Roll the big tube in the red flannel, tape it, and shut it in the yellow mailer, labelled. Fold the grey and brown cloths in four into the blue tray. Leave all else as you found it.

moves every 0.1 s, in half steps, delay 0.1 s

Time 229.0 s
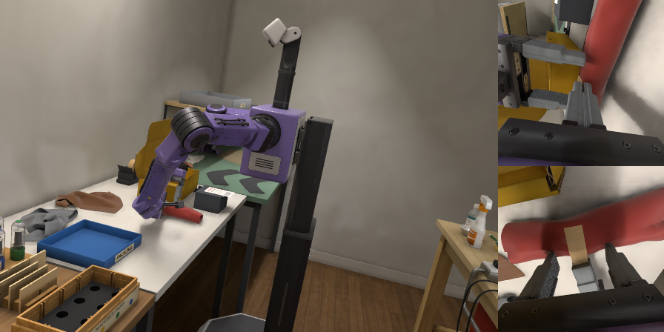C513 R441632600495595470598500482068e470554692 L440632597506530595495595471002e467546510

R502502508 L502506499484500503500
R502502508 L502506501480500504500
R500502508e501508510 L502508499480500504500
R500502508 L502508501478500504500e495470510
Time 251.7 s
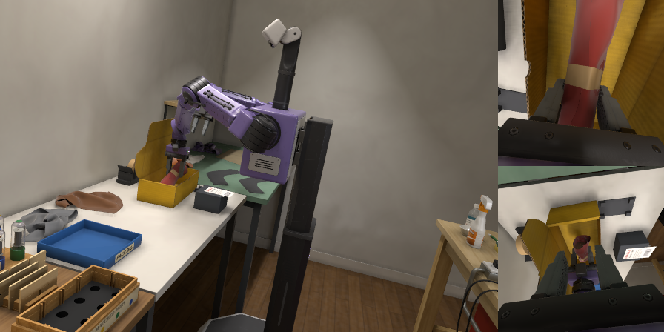C513 R450583720488591459598505483041e539544757 L436626673500600500402500518048e457527604

L503542512e489546505
L503542512e491544505
L503542512e491548505
L504542513e494548508
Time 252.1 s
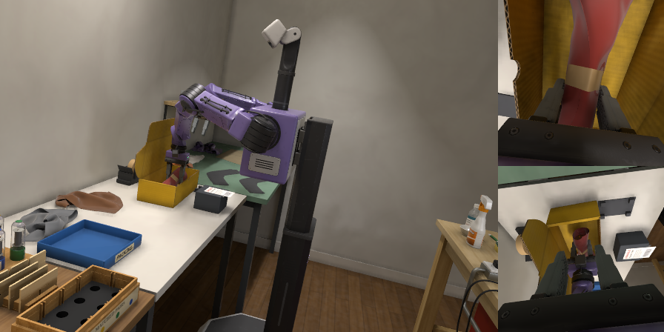C513 R450583720488591459598505483041e539545757 L436633675500600500402500518048e455534605

L503540516e497548509
L503538518e499548511
L503534516e500542508
L503528512e500536506
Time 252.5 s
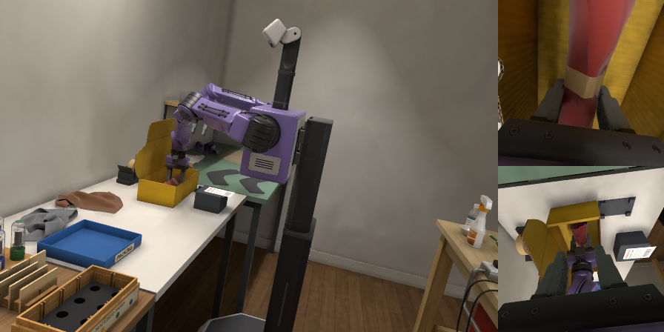C513 R450583720488591459598505483041e539544757 L437640678500600499402500518048e454543607

Le502518506
L501508504
hold
hold
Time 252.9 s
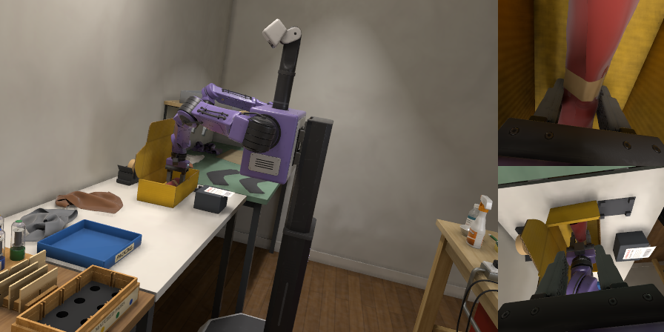C513 R450583720488591459598505483041e539544757 L437641679500600500402500518048e455545608

hold
L500502500500500500522
L500498500
hold
L500494500
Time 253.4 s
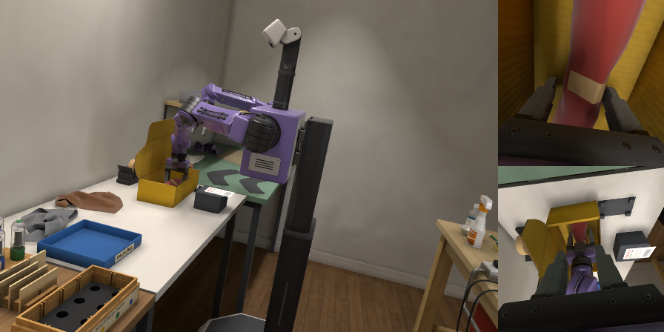C513 R450583720488591459598505483041e539544757 L437642679500600500402500518070e455545608

L502478499
L501458498
L500426494
L500402487500500500503
